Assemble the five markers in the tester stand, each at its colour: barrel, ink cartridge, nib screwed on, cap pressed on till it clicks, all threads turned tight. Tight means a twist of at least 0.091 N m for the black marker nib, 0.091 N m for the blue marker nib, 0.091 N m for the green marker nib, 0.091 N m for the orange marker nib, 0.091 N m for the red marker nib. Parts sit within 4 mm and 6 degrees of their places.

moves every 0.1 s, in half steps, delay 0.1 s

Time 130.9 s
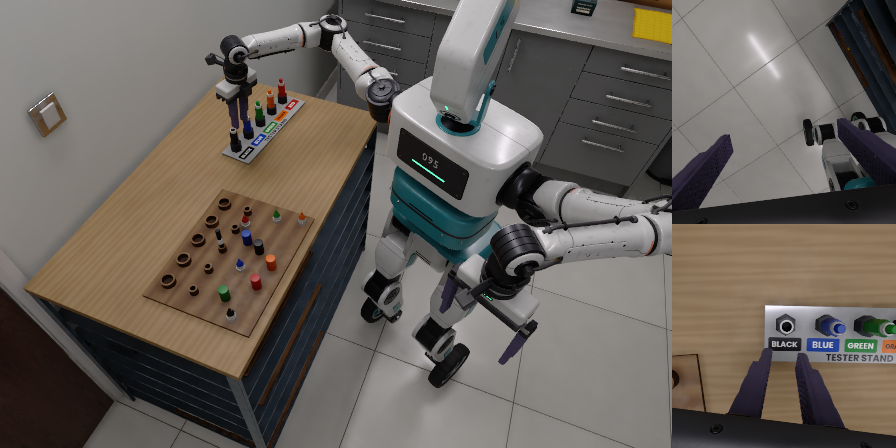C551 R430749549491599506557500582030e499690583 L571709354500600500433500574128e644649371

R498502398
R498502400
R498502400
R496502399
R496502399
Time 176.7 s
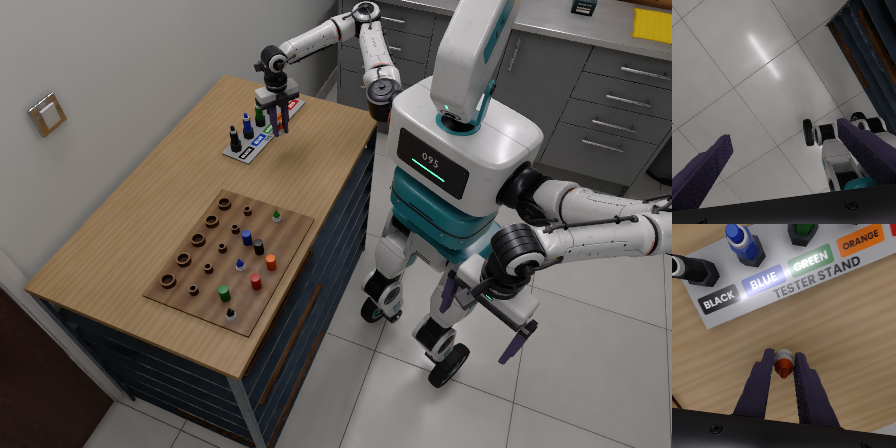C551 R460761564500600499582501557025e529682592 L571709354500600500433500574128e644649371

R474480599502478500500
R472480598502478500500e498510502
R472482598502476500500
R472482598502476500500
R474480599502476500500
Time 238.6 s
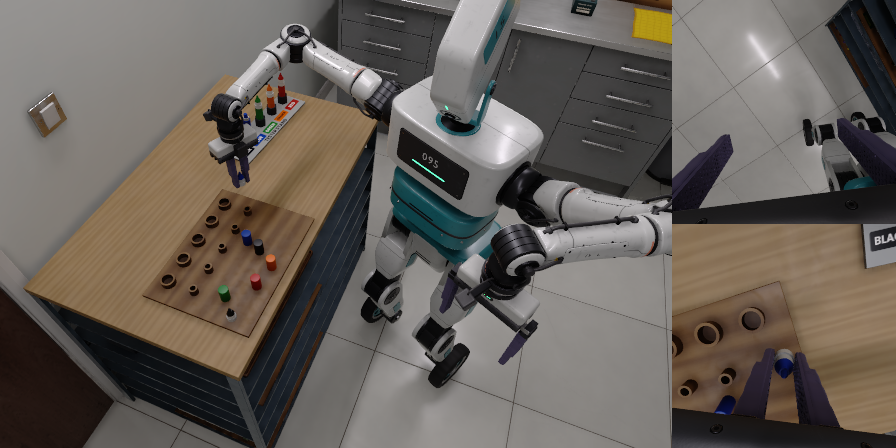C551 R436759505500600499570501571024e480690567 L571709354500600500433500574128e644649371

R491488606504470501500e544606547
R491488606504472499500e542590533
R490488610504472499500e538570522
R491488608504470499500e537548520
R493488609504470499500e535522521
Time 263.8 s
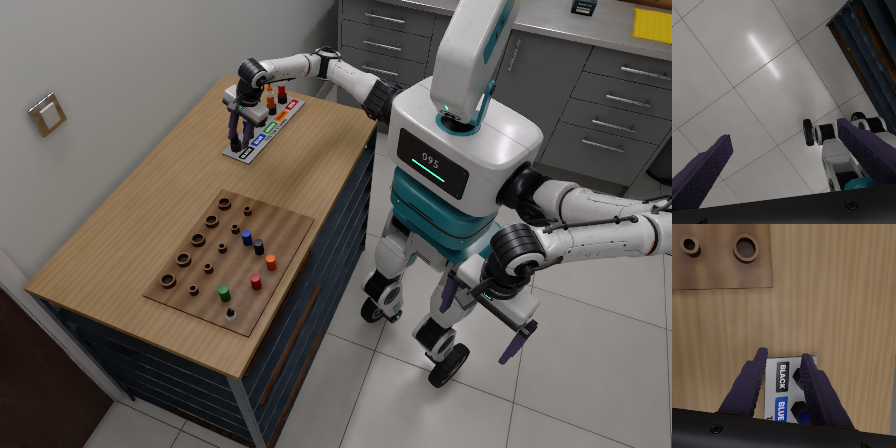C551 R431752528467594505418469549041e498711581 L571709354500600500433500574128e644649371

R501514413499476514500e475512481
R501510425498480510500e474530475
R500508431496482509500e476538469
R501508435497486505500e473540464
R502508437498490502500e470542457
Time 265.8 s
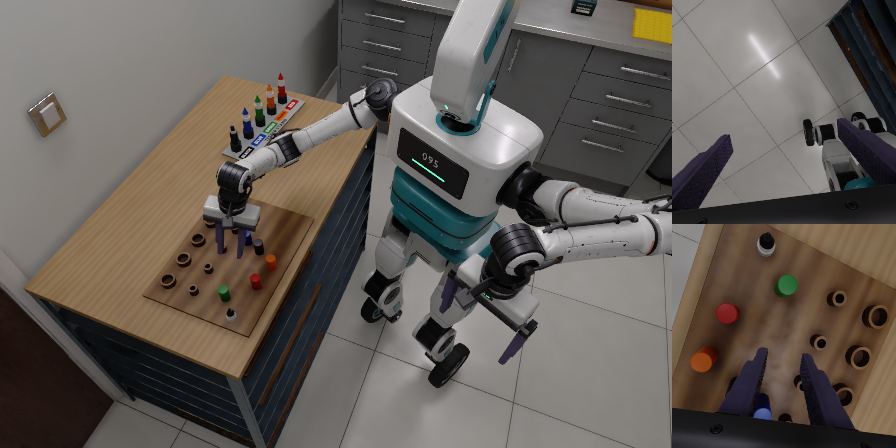C551 R437763432485599491402487515041e470731500 L571709354500600500433500574128e644649371

R509512396498492487500
R509510396500494488500
R508510398500494488500
R507510412498494489500
R505508434497496493500
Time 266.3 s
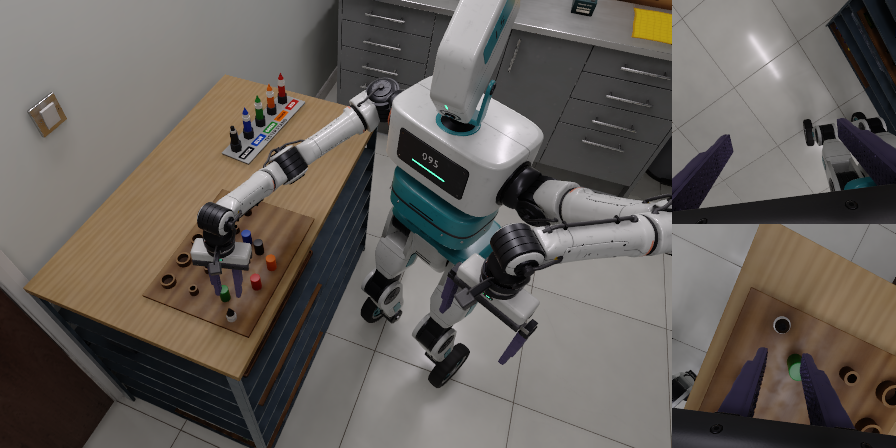C551 R440766404498600492400499508041e477717473 L571709354500600500433500574128e644649371

R502504462
R499502485498500500500
hold
hold
hold
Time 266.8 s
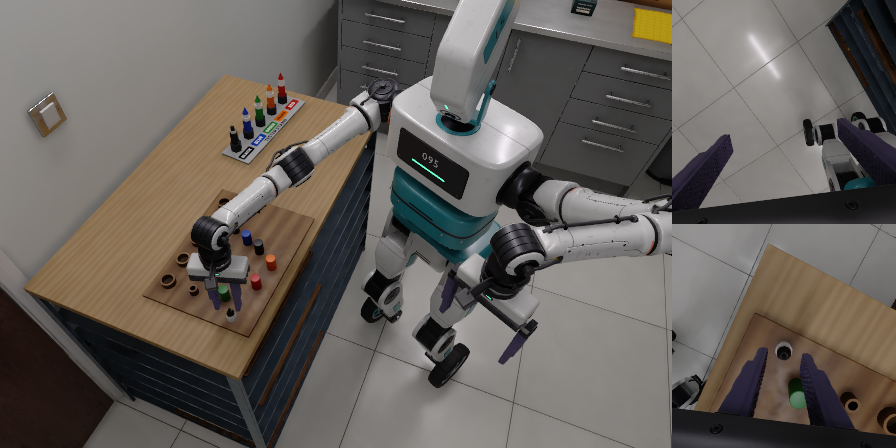C551 R440767399499600491400500507041e479713468 L571709354500600500433500574128e644649371

hold
Re491490506
Re485482511
Re486480509
Re488480508
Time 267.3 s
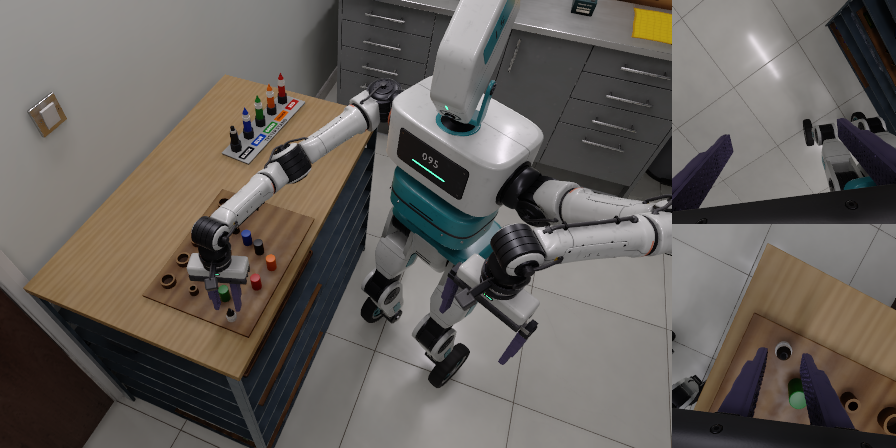C551 R440767399499600491400500507041e477710470 L571709354500600500433500574128e644649371

Re488478508
Re490480508
Re491476506
Re493478505
Re493474503
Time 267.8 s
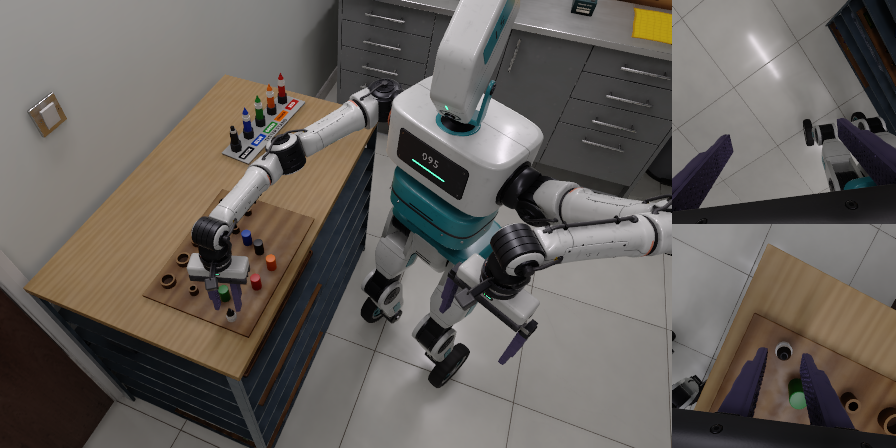C551 R440767399499600491400500507041e475704472 L571709354500600500433500574128e644649371

hold
Re497484504
hold
hold
hold
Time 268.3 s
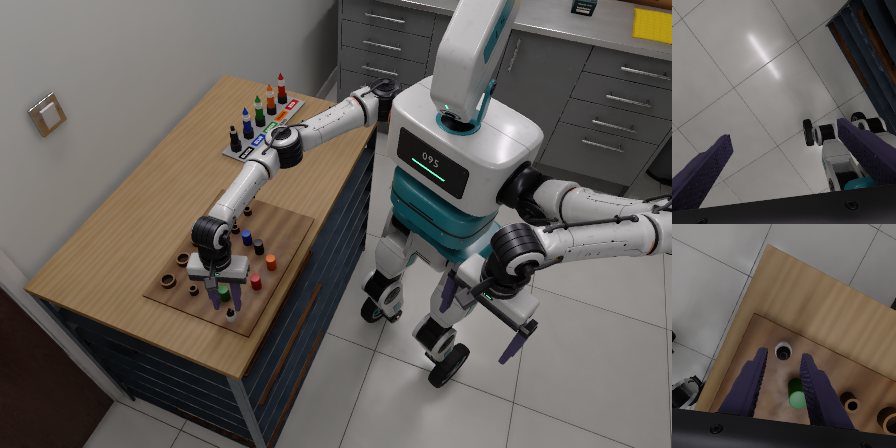C551 R440767399499600491400500507041e474700473 L571709354500600500433500574128e644648371

hold
R500516500
R500534502
R500548502
R500552500
R500546500
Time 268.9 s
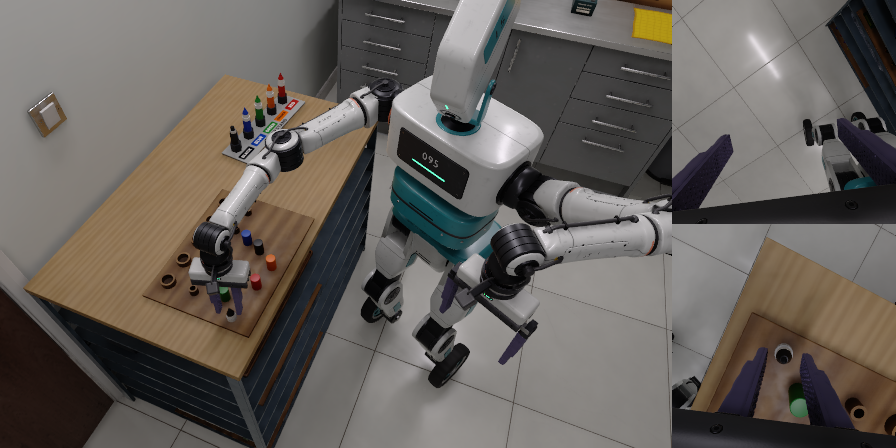C551 R440775400500600491400500507041e475705472 L571709354500600500433500574128e644648371

R500532500
R500516500
hold
R500500500
R500500500500500500479
R500500500
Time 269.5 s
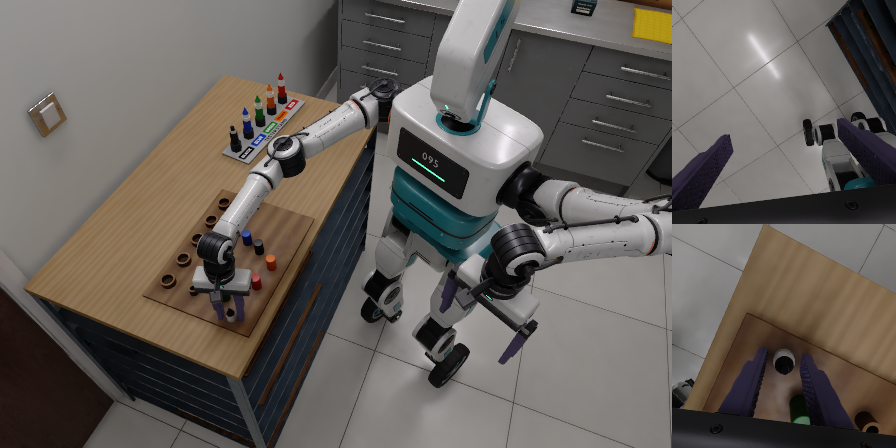C551 R440781400499600491400500507041e475707472 L571709354500600500433500574128e644648371

hold
hold
hold
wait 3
R500474502
R498448508
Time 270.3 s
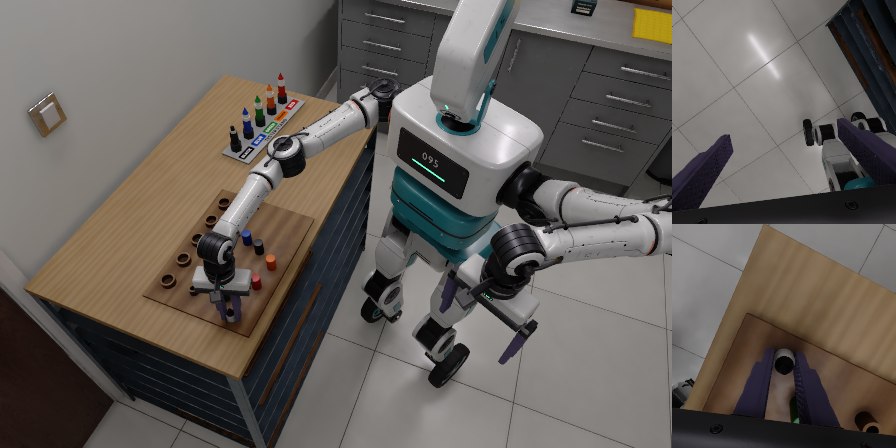C551 R440780400500600491400500507025e475706472 L571709354500600500433500574128e644648371

R496430528
R494426552
R491442576
R489466594
R488484602
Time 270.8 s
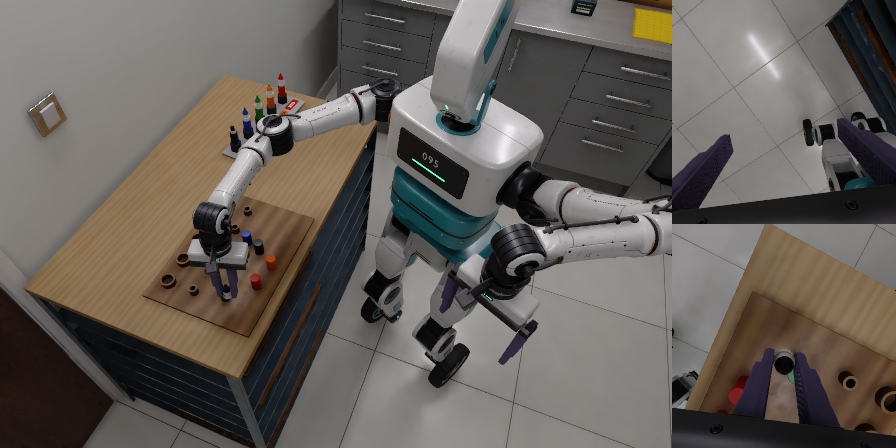C551 R438763413499600491400499507025e464700493 L571709354500600500433500574128e644649371

R489490604e474490601
R489494604
R487492604
R487494606
R487494604
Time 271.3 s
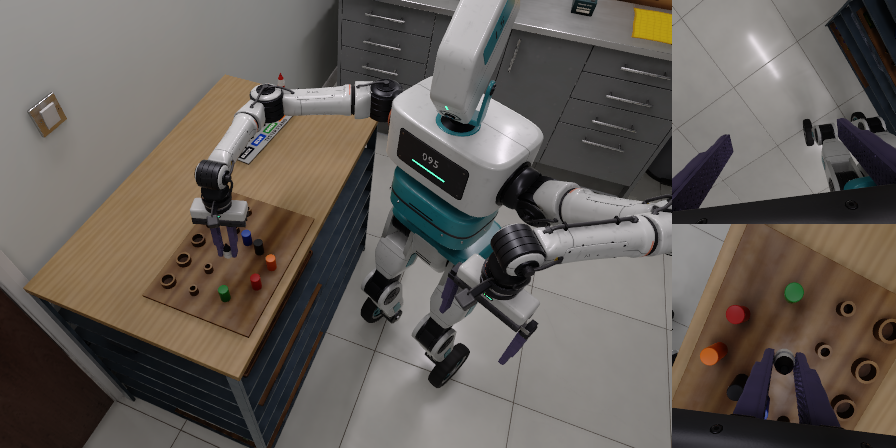C551 R435760441499600491400500507025e461698521 L571709354500600500433500574128e644649371

R490494602
R489492604
R487492604
R487492604
R488494602
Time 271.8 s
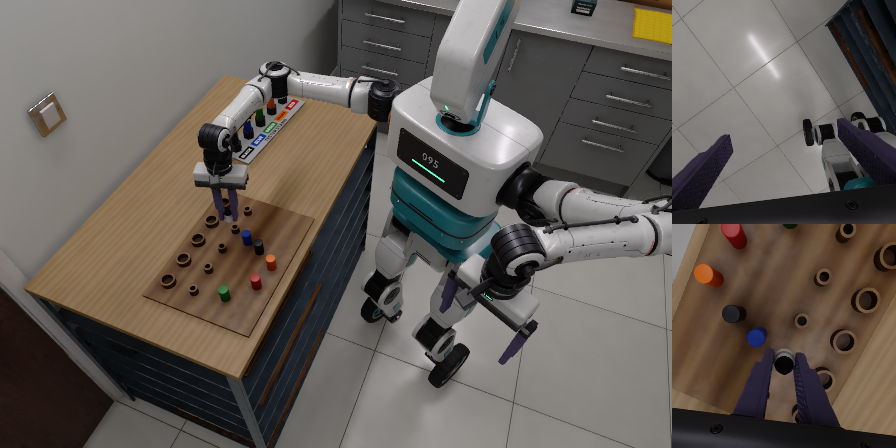C551 R432758470499600491400500507025e467698546 L571709354500600500433500574128e644649371

R488492602
R487492604
R487494604
R490494602
R488492602
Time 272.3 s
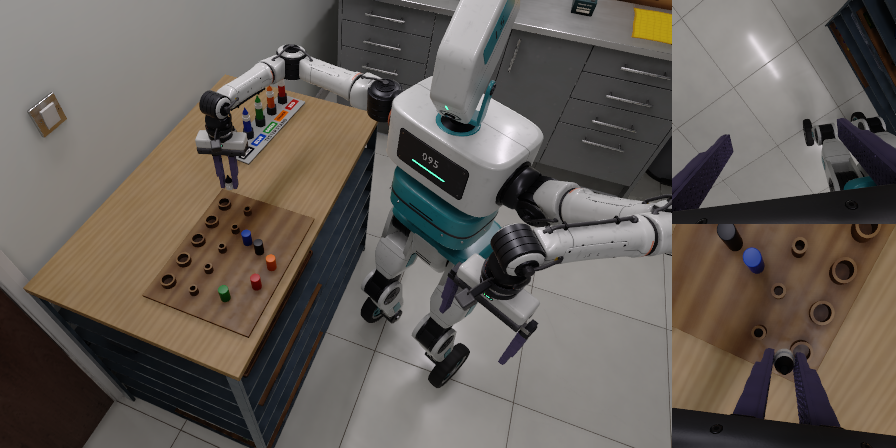C551 R429756499499600491400500507025e478697565 L571709354500600500433500574128e644649371

R487492604
R487492604
R487492604
R488492602
R488492602
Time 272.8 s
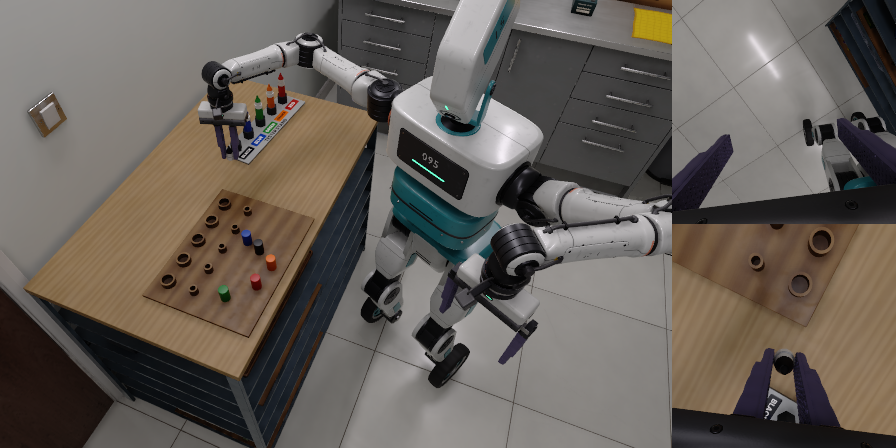C551 R426754527499600491400500507025e489696576 L571709354500600500433500574128e644649371

R487494604
R487494604e523504519
R489492598e517506516
R493494578e511504508
R494498552
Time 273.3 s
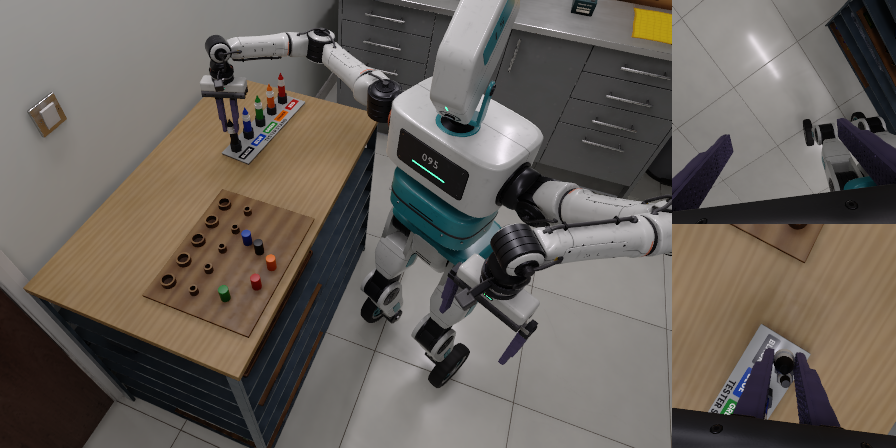C551 R423752555500600490400500507025e495696581 L571709354500600500433500574128e644649371

R497502526
R498504508
R500506500
R500504500
R500502500
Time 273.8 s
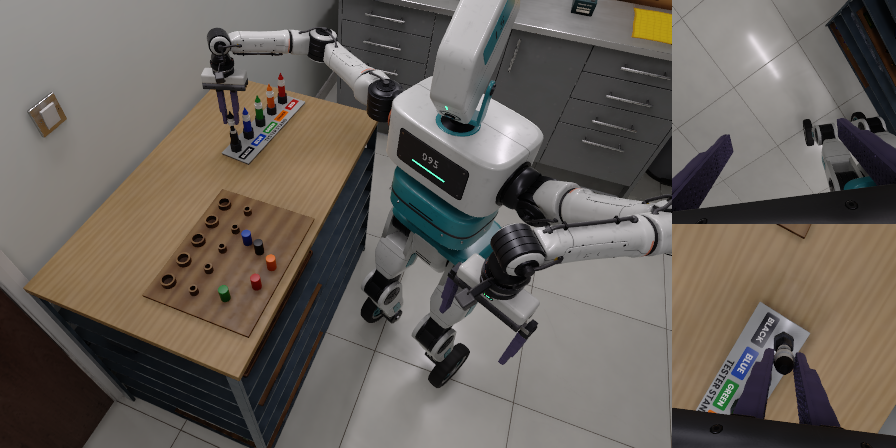C551 R423753560499600491400500507025e496696581 L571709354500600500433500574128e644649371

hold
hold
R498506498
R498514498
R498518500
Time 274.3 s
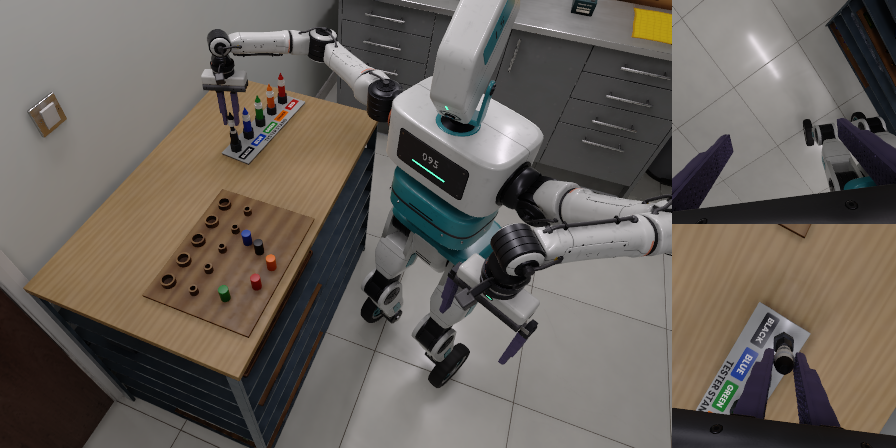C551 R422754559499600491400500507025e496696581 L571709354500600500433500574128e644649371

R500518500
R500516500
R500516500
R500514500
R500512500
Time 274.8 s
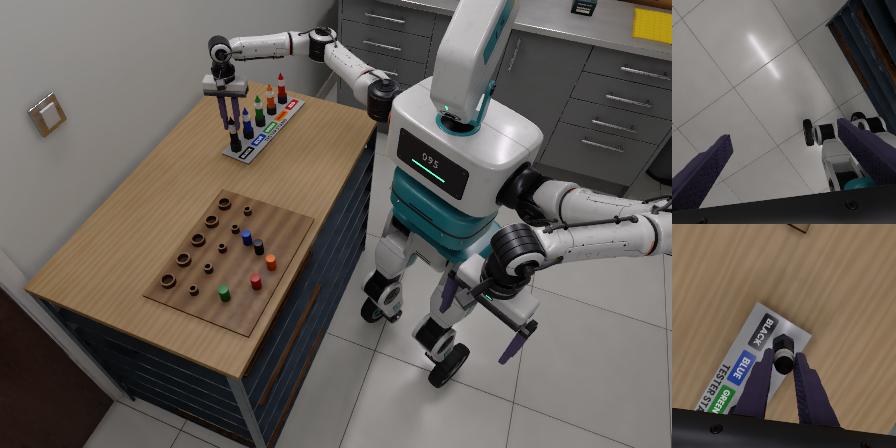C551 R422759559499600491400500507025e496696581 L571709354500600500433500574128e644649371

R500508500
R500508500
hold
hold
R500504502
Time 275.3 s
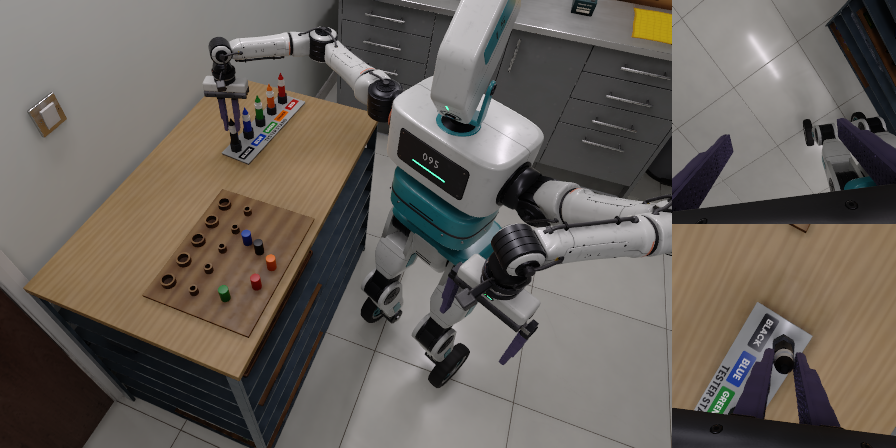C551 R423759559499600491400500507025e496696581 L571709354500600500433500574128e644649371

R500500502500500498511
hold
hold
hold
R500500500500496500500
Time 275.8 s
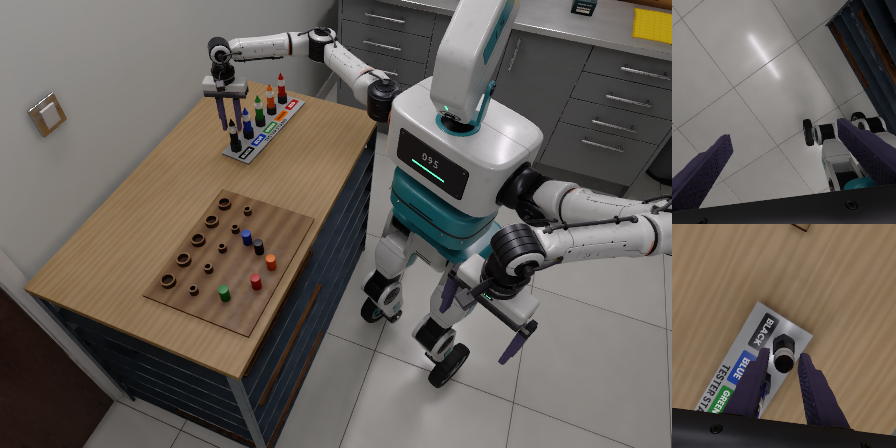C551 R422759560500600491400501507036e496696581 L571709354500600500433500574128e644649371

R500500498500476500500
R500498498500450500500
R500498500500426500500
R500498500502408502500
R500498500502400502500
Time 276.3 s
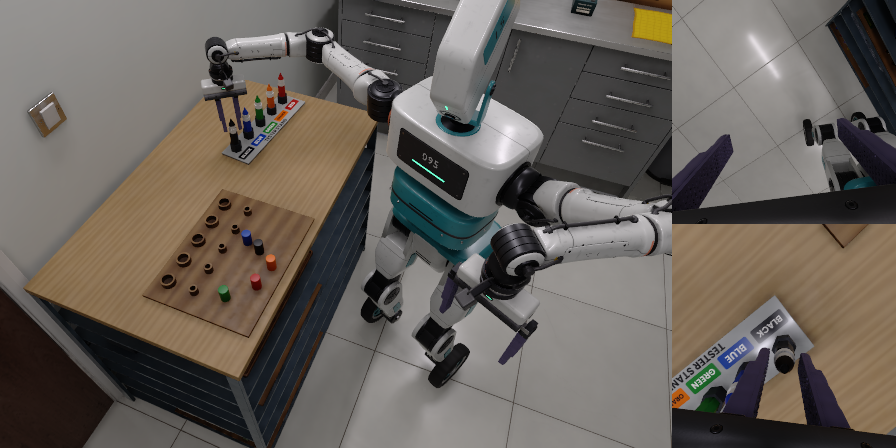C551 R423759559504600493411500455036e494696580 L571709354500600500433500574128e644649371

R500498500502400500500
R500500500502400500500
R500500500500400502500
R500500500500400502500e498506498 Le500498500
R500498502500400502500
